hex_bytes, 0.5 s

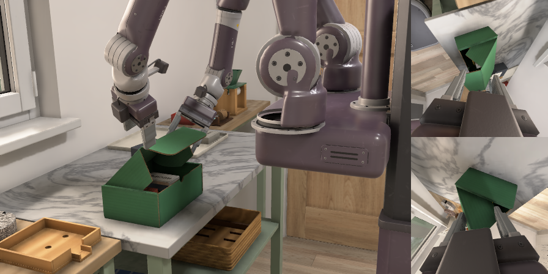R -78 365 1296, -49 76 -41, 86 49 -13, 66. L -151 270 1051, -2 82 58, -66 -44 60, 60. Base. Camera 503, -1 26 97, 100 2 0

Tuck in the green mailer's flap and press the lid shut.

8048017FE8008008004C93418C8B0D8368A57765B7800800800
